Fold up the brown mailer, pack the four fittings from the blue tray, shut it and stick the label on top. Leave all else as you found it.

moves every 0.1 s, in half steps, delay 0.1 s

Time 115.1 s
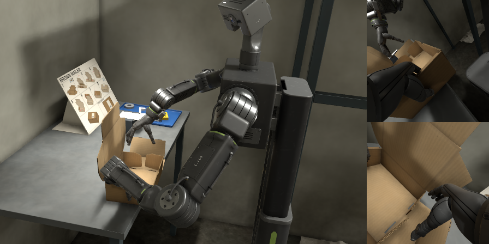C523 R470679616509599487400508495081t513489603i518590604m503590606r489590602l477587586e538629682 L467700549503600508472509404003t510470604i519453604m501456605r489457602l477457592e506651469

Lt502469484i498513494
R506510498500502500500
R512536497500504500500
R519560493500508500500
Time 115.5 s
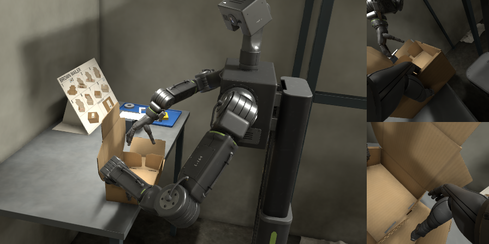C523 R470680616509599486400508495081t513489603i518589604m503590606r489590602l477587586e538629682 L467700549503600508472509404003t510470604i519453604m501456605r489457602l477457592e506651469

R521570489500510500500 Lt503469484m503513493l499500500
R518562479500510500500
R510546467
R502528452 Lm499510495l501500500
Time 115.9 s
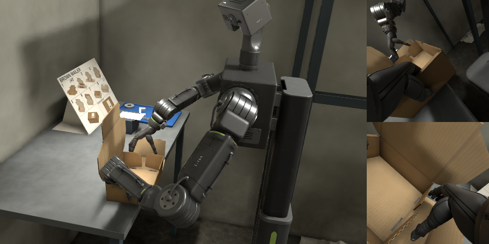C523 R473691614509599486400509500081t513489603i518589604m503590606r489590602l477587586e539635680 L467700549503600508472509404004t512471604i519453604m505455605r489457602l476457592e506651469

R494516441
R493506437e459530461
R491502435e457528459 Lt502469484m501512493
R489500437e457524459
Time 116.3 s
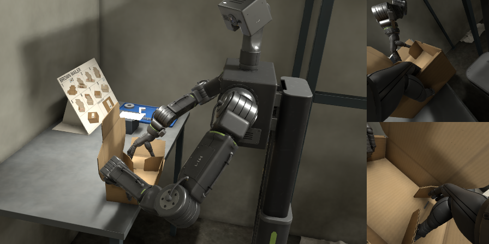C523 R472694604509599486400509501081t512489603i517589604m503590606r489590602l477587586e535641674 L467700549503600508472509404004t512470604i520453604m503455605r489457602l477457592e506651469

R489498437
R494498443
R507498458t502500500m501500499
R520500475t503500500
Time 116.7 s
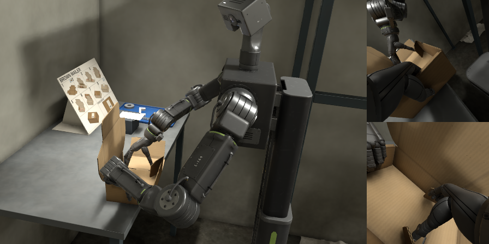C523 R470694594509599486400509501081t511490603i518589604m503589606r489590602l477587586e528645667 L467700549503600508472509404004t512470604i520453604m504455605r489457602l477457592e506651469

R529500484
R529498490m501501500
Lt503469484i497514494m500511494r501504498
R509496509m500501500
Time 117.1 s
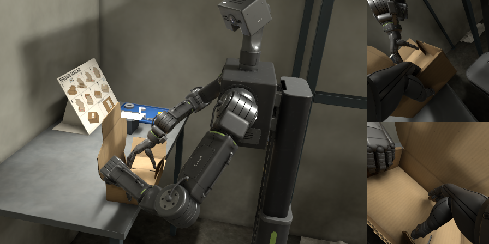C523 R474694592508599486400509501081t513491603i518589604m504589605r489590602l477587586e528647665 L467700549503600508472509404004t512470604i519453604m504455605r489456602l477457592e506651469

R505494536m500501500
R505490563 Li500515493
R504484581t500498499
R504474583
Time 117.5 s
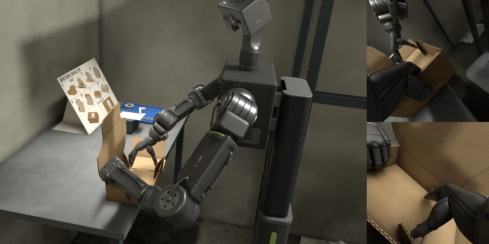C523 R474693598508599486400509501081t514490603i518589604m504590605r489590602l477587586e531645669 L467700549503600508472509404003t513471604i522454605m504455605r489457602l477457592e506651469

R502460576t499499500 Lt502468483i493511494l501501499
R499446568e525440548
R497432562 Li494513494l501501499
R498436550 Li498515493
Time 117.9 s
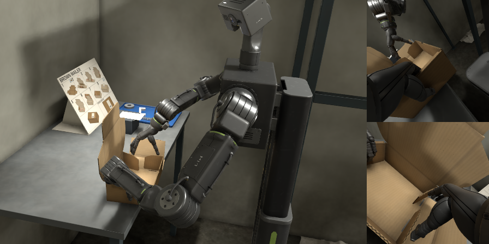C523 R474686610508599486400508501081t513489603i518589604m504590605r489590602l477587586e537637678 L467700549503600508472509404003t513470604i518452604m504455605r489457602l478457591e506651469

R500454532
R501478514 Lt502470484i497517492l499499500
hold
Li493514493l501500500
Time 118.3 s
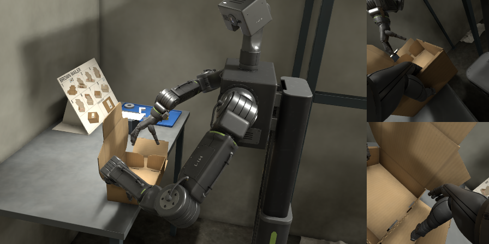C523 R474679615508599486400509501081t513489603i518589604m504590605r489590602l477587586e540630682 L467700549503600508472509404003t514471604i523454604m504455605r489457602l478457591e506651469

hold
R504498500500498502500t500502501i500498501m500498500r500498500l499500500 Li496516492l502501500
R513490521503480508500t500505502 Ll499500500
R523480544507458515500t500501500l500499501
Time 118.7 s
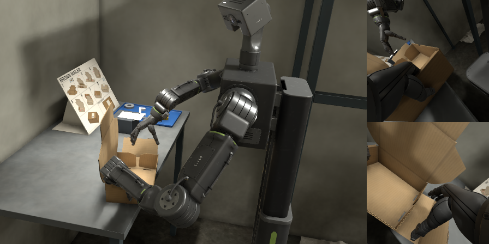C523 R474679616508599486400508500081t513490604i518588604m504589605r489589602l476586587e540630682 L467700549503600508472509404003t513469604i514453604m504455605r489458601l479457591e506651469

R531470564511440521500t499504501i500497501m500498500r500498500
R535468573512432523500t500514503i500492502m500495501r500497500l500499501
R535472573510430523500t500503500i500497500m500496500r500497500
R531482570507430521500t500507501i500497500m500497500r500496500l500498501
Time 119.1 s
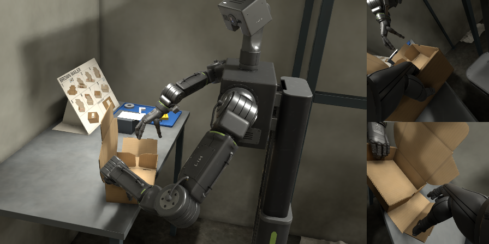C523 R479675626500600493405498468072t513499606i518582606m504585606r489586602l476585588e551620688 L467700549503600508472509404003t513469604i514453604m504455605r489458601l477457591e506651469

R525494568501434518500t500494499i500503499r500498500
R521506566495436516500t500501500i500499500m500499500r500497500l500498501 Lt501470484m501512493
R517516565491438513500t500513501i500493501m500495500
R513522565489438511500t500501499i500497500m500496500r500496500l500498501
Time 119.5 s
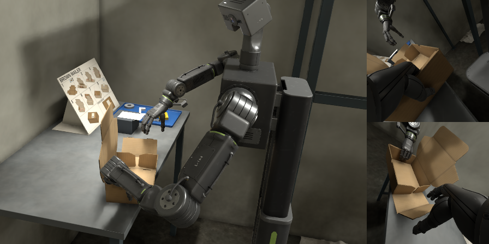C523 R483674637494600492424490435071t513499605i518582606m504583605r489582602l477581589e562609692 L467700549503600508472509404002t513469604i514453604m501456605r489458601l477457591e506651469

R514526561489438509500t500499499i500498499m500496500 Lt501471485i503517492m504513493r501502499
R512526557487438511500t500499500i500500499r500496500l500497501
R511532545485442511500t500498499i500501499r500498500l500499501
R506540531483448513500t500501500i500499500r500496500l500497501
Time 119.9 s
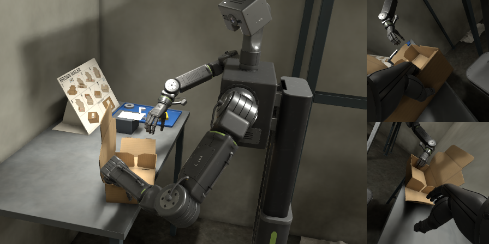C523 R485679647492598484452482414063t513502605i518578605m504579605r490578602l477579590e563609692 L467700549503600508472509404003t513470604i516452604m501456605r489458601l477457591e506651469

R501554508479458511500t500512500i500493501m500496500
R497566490477468510500t500501499i500495500r500496500l500498501 Lt499470485
R494568473475478508500t500501499i500496500m499495500l500499500
R493562461473486508500t500502500i500498500r500497500l500498500e458562477
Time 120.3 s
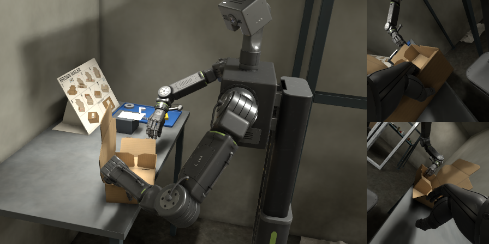C523 R484688649492595470474469409054t513507605i518573606m504575605r490574602l477575592e557617690 L467700549503600508472509404003t513470604i516452604m501456605r490458601l477457591e506651469

R492546451473492508500t501517499i500491500m500494500l500498500e466552477
R492532445473496506500t501523497i500488499m500494499r500497500l500498500
R492520441475500506500t502528493i499484498m500490499
R492510441473500506500t499491500i500503500m500499500r500497500l500498500e492548477
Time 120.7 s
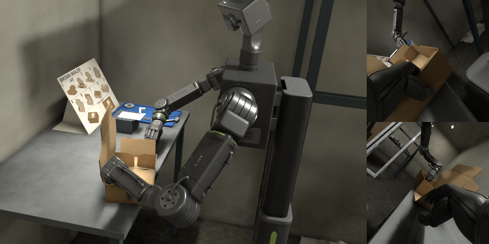C523 R483696641490589455480454414029t514524603i518563605m503568605r490571602l477572592e551627686 L467700549503600508472509404003t513470604i516452604m501457605r490458601l477457591e506651469

R492500441473500506500e498550476 Lt499470484m503513492r500501500
R492492441473500506500t499485503i500505501m500499501r500494500l500495500e502552474
R494486441480500505500t500493501i500502500m500501501r500498500l500499500e506542478
R494482441486500505500t500497500i500503500m500501500r500501500e507534482 Lt498470484m501511494
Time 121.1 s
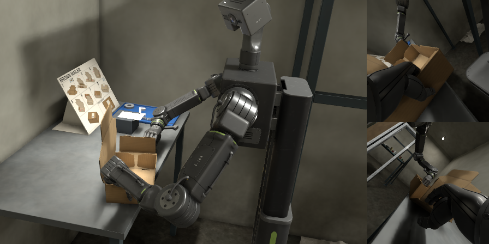C523 R481695631487580442482441422037t513514604i517562605m503565605r490566602l477568592e550634683 L467700549503600508472508404003t513470604i516453604m504456605r489458602l477457591e506651469

R494480439i500508501r500502500e505528486
R492480439496500502500t500499500r500501500e505524486
R490480439500500500500t500497500i500511501m500503500r500502500l500502500e499518490 Lm502512493
R488482439504502498500t500498500m500501500
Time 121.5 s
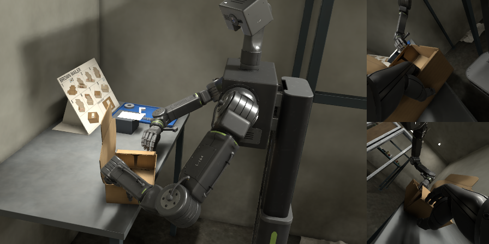C523 R480691622486577437484436425044t513512604i518568605m503569605r490568602l477569592e551639680 L468700548503600508472508404003t513470604i516453604m502457605r489459601l477457591e506651469

R488482441508502499500t500495500i499508500m500503500r500504500l500504500
R492480443512502497500 Lt497469484m499509495r501503499
R497482458m500502500l500502500
Ri500498500m500503501r500501500
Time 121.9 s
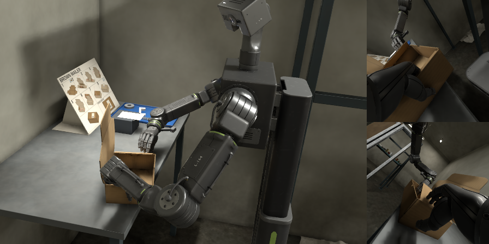C523 R478688613487579441482439423054t513507604i518577605m503570605r490572602l477574592e550640680 L467700549503600508472509404003t514470604i516453604m503457605r490459601l477457591e506651469

Ri500495500 Lm502512493
R502500498502500500500
R502500500m500501500
Lt496469483m500510494
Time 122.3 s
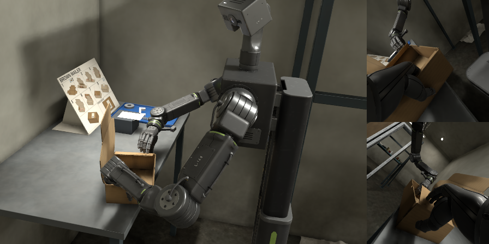C523 R478687611487581442482441422054t513506604i518573605m503572605r490572602l477574592e550639680 L467700549503600508472509404003t514470604i516453604m505456605r490460601l477457591e506651469

hold
R498498494502496500500t500498500i500502500m500503500r500503500l500503499 Lm498509495
R495494486508488499500m500502500
R490492477514482499500t500495500i500505500m500504500r500505500l500504498
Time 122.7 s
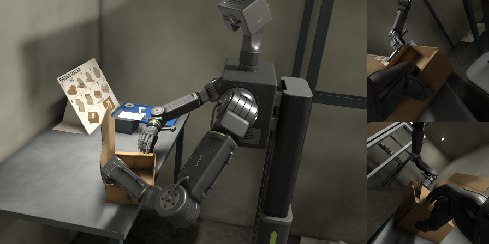C523 R478687611487581443482441421056t513506604i518574605m503574605r490574602l477575592e549639680 L467700549503600508472509404003t513470604i517453604m505456605r490459602l477457591e506651469

R488492473520478497500i500505500l500503499 Lt496470484m500511494r500503498
R486496473522480498500t500496500m500504500r500504500l500503499 Lm501512493
R488500475522482498500m500504500l500501500
R489504479522484498500m500502500r500501500
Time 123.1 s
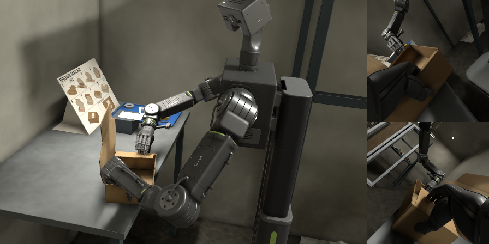C523 R476687607495587451491450414065t513501604i518579605m503578605r489578602l477580590e542639678 L467700549503600508472509404003t513470604i516452604m503456605r489459601l477457591e506651469

R491508481522486500500i500499500m500501500 Lm500510494
R493510485522486500500t500503500m500499500r500499500
R493512487520488499500t500508500i500497500m500498500
R493514491520492499500t501515500i500494500m500496500r500497500l500498501 Lm497509495
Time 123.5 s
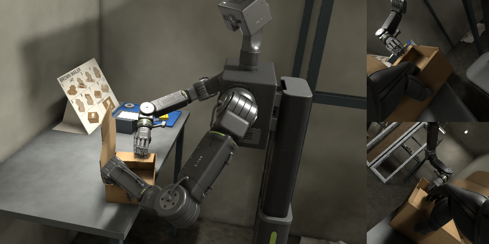C523 R474688604499592461499461408064t513502604i518578605m503579605r489579602l477579590e536638676 L467700549503600508472509404003t513470604i517453604m507456605r489459601l477457591e506651469

R495516492522494500500t501523498i500488500m500492500
R495516492522496502500m500492500r500493500l500494501e471486492
R497518492524496502500t500511499i500494500m500496500e473486492 Lm500511494
R499520492524498502500t499505500i500499500m500501500
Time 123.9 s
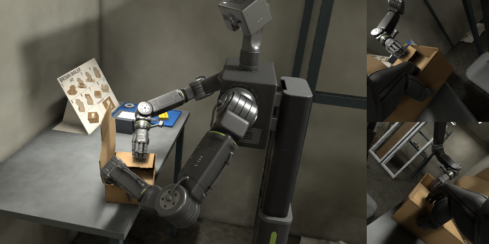C523 R473691604500596473502473404046t514512604i518570606m503571605r490573602l477574592e531637675 L467700548503600508472508404003t513470604i516453604m503456605r489459601l477457591e506651469

R499522492524500500500t498503500i500501500
R498522494524500500500t499501500i500503500 Lm503511494
R500520498522500500500t499502500
R500518502522500502500t500507500i500496500m500496500r500498500l500498500
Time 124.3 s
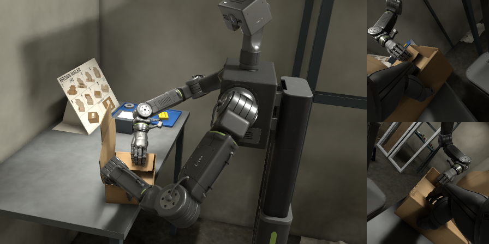C523 R472694603501599487502487401050t513511604i518572605m503573605r490571602l477573591e527635674 L467700548503600508472509404003t513470604i516453604m504456605r489459601l477457591e506651469

R502516506522500502500r500495500l500495500 Lm499510495
R502514506518500501500i499495500m500496500r500495500
R502510506512498501500t500506499i499495500m500497500r500495500l500496500
R502508506506496500500t500506499i499495500m500497500r500496500l500497500
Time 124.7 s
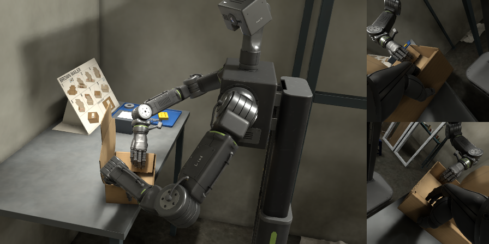C523 R472696604500600498503498400042t513514605i518569605m503569605r490567602l477568591e525634673 L467700548503600508472509404003t513470604i516453604m503456605r489459601l477457591e506651469

R502506506502494500500t500506499m500497500r500499500l500497500 Lm501511494
R502504506500494500500t500507499i500495500m500496500r500499500l500497500
R502502506500494500500t500508499i500494499m500496500r500498500
R502500506500494500500t500509499i500493499m500496500l500498500 Lm503511493
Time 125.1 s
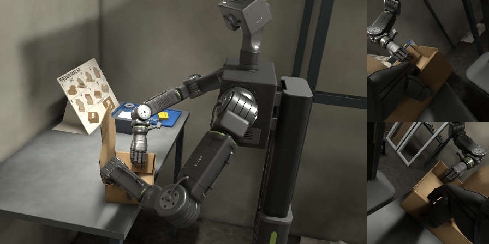C523 R472697605500600499506499400036t513518604i517566605m503566605r490565602l477564591e524634672 L467700549503600508472509404003t512470604i516453604m501457605r489459601l477457591e506651469

R501498508500494500500t500509498i500492499m500496499l500498500
R501496508500494500500t500510498i500492499m500495499r500498500l500497500
R501494510500494500500t500511498i500491499m500495499 Lt496470484m499510495
R501494508500494500500t500511498i500491499m500495500r500498499l500498500
